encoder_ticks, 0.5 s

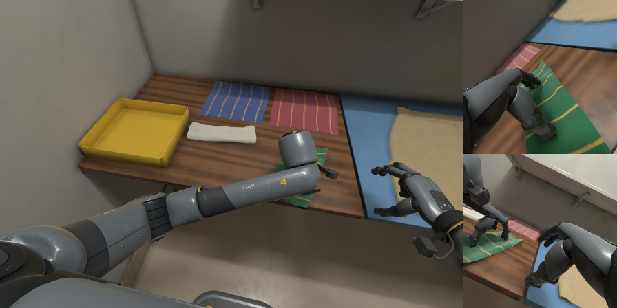R joints 102 125 -147 130 -78 -17 171, 445 -292 98, 44 28 -85, 89 0 46, 78, tips 17 -1 123, 28 94 125, 6 94 124, -13 40 67. L joints 37 9 -56 95 7 -79 52, 540 -120 15, 1 -3 -100, -95 31 -2, 96, tips 18 8 122, 29 -106 123, 6 -109 124, -13 -41 67. Torso joints 597. Base. Head 11 50. Camera 124 15 547, 62 13 -77, 20 -98 0
3205,3471,377,3524,1163,1854,3989,78,17,-1,123,28,94,125,6,94,124,-13,40,67,2471,2147,1412,3123,2131,1153,2642,96,18,8,122,29,-106,123,6,-109,124,-13,-41,67,597,0,0,2048,2178,2622

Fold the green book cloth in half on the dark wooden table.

3206,3466,375,3522,1167,1851,3988,78,17,0,123,28,94,124,6,94,124,-13,40,67,2452,2101,1406,3098,2045,1064,2771,96,19,8,122,29,-106,123,6,-103,126,-13,-41,67,597,0,0,2048,2178,2623
